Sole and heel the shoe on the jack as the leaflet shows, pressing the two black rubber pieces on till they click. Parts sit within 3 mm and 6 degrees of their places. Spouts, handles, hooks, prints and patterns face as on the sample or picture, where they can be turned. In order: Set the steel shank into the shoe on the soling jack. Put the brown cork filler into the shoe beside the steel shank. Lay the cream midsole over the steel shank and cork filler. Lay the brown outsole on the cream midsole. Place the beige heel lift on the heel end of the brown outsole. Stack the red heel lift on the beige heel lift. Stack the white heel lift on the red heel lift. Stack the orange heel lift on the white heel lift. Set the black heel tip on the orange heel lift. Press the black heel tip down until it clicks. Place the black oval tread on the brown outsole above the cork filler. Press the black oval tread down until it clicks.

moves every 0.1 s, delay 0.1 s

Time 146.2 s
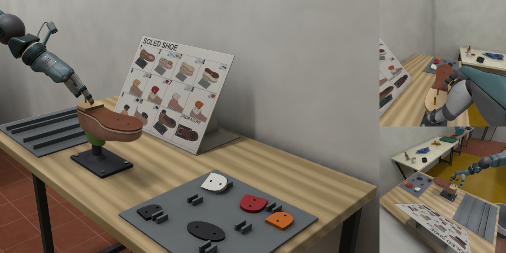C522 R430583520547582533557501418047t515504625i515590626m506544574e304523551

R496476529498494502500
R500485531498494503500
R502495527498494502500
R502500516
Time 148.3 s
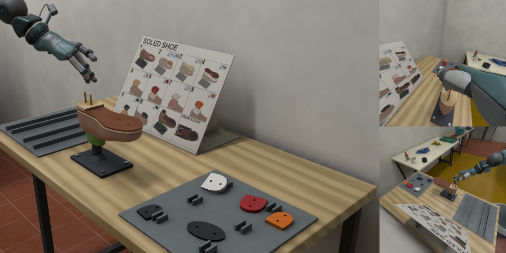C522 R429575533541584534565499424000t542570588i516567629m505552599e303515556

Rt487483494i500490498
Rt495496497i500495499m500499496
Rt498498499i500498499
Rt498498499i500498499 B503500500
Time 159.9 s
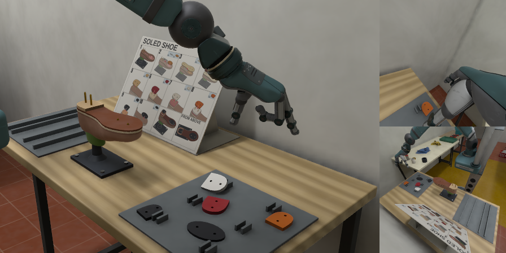C522 R530575447514594531591500459071t515488623i515604624m506544574e417486439

B454500500
B468500500
B485500500
hold
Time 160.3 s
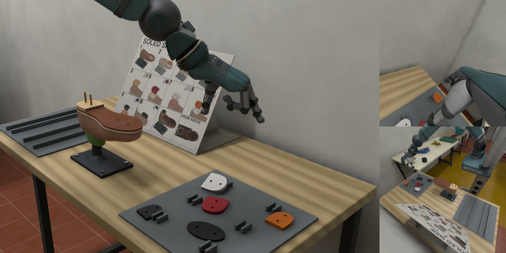C522 R520575457514594531591500459071t515488623i515604624m506544574e407486449

hold
hold
hold
hold
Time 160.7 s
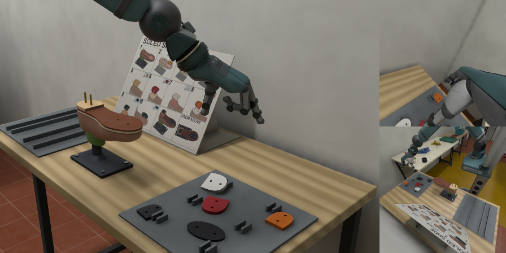C522 R521575457514594531591500459071t515488623i515604624m506544574e407486449

hold
hold
hold
hold
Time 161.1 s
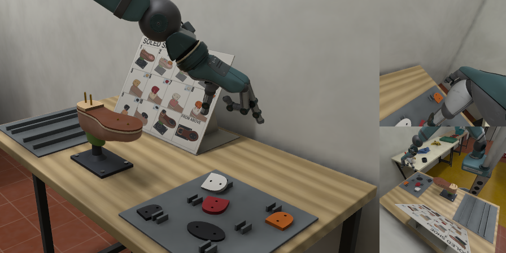C522 R521575457514594531591500459071t515488623i515604624m506544574e407486449

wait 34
R502499499498498500500
R505499497495495500500
R509499495492491500500
R512498493490489501500
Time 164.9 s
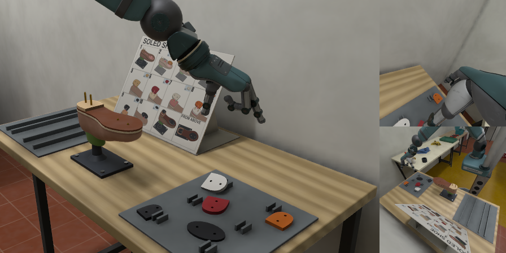C522 R522575456513595528593498463071t515488623i515604624m506544574e408488449

R511498494491490501500
R507499495493493500500
R503499497496496500500
hold
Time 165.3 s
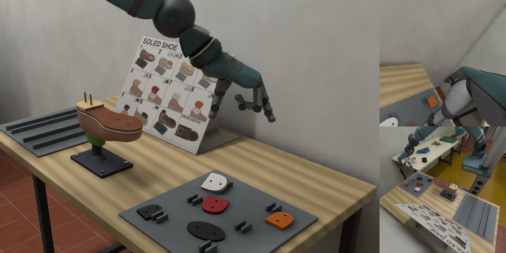C522 R526574453509598518597496476071t515488623i515604624m506544574e411490448

hold
hold
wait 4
Rt501500500
Rt517510503i501506498m500500505
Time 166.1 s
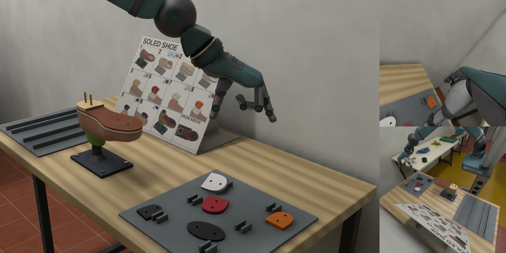C522 R526574453509598517597496476071t515488623i515604624m506544574e411490448

Rt548539497i504517492m499511531
Rt559569479i508532481m497554551
Rt538588459i509532477m498597529
Rt500580455i508524479m500598495
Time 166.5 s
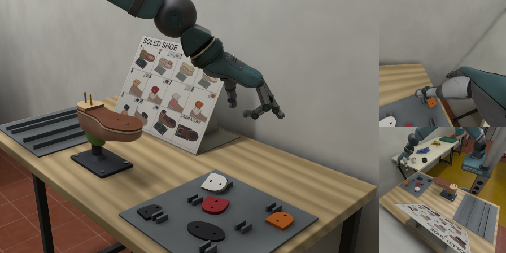C522 R526574453509598517597496476046t578550606i522631610m504593627e411490448

Rt482551469i504511488m501560476
Rt481525484i502503497m501512492
Rt490505499i497493507
Rt494488509i491463523m499455520
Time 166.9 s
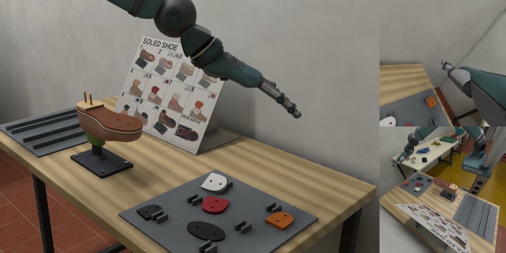C522 R526574453509598517597496476026t560601575i526639603m504646610e411490448

Rt489472514i491429526m500412501
Rt478460508i495421514m502407464
Rt469457496i499447502m502442453
Rt476468494
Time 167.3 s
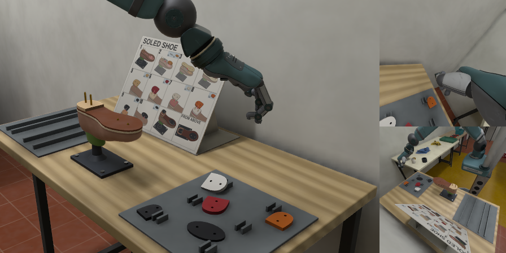C522 R526574453509598517597496476000t537564587i517558627m506546588e411490448

Rt487484495m501497490
Rt494494498m500499494
Rt499498497i500498499 B499500500
Rt498498499i500498499 B491500500
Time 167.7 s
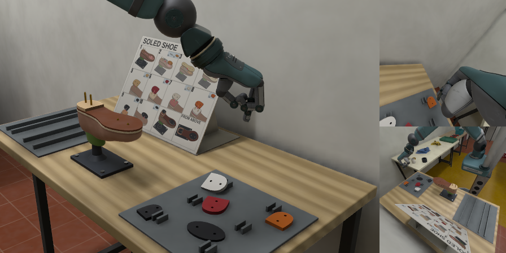C522 R526574453509598517597496476000t523546581i517552626m506543576e411490448

Rt498498499i500496499 B475500500
Ri501496499 B459500500
B450500499
Ri500499500 B451500499
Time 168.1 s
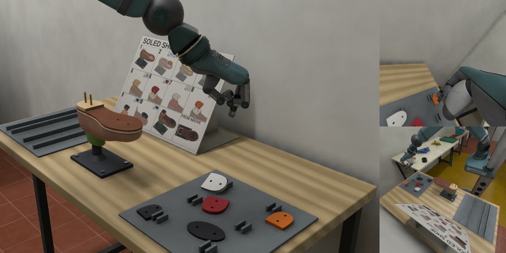C522 R516574464509598517597496476000t522545581i518548624m506543575e401490458

B459500499
R501501499 B474500500
hold
hold
